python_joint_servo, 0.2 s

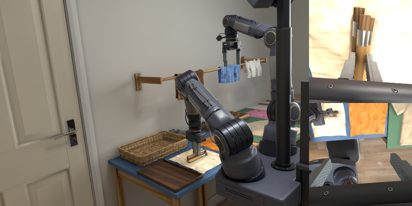R joints -73 19 -88 64 -1 110 -14, 378 -289 513, 0 0 -100, 0 -100 0, 110. L joints -26 66 6 80 -32 48 -38, 481 -65 40, 0 0 -100, -100 3 0, 18. Torso joints 523. Base. Camera -471 996 631, 75 -63 -20, -65 -76 -9
right.servo_j([-1.273, 0.324, -1.535, 1.121, -0.016, 1.920, -0.252])
right.gripper.move(0.110)
left.servo_j([-0.451, 1.150, 0.109, 1.403, -0.559, 0.846, -0.671])
left.gripper.move(0.018)
torso.move(0.523)
base.move(0.000, 0.000, 0.000)

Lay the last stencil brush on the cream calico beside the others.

left.servo_j([-0.448, 1.157, 0.108, 1.400, -0.561, 0.843, -0.672])
left.gripper.move(0.016)
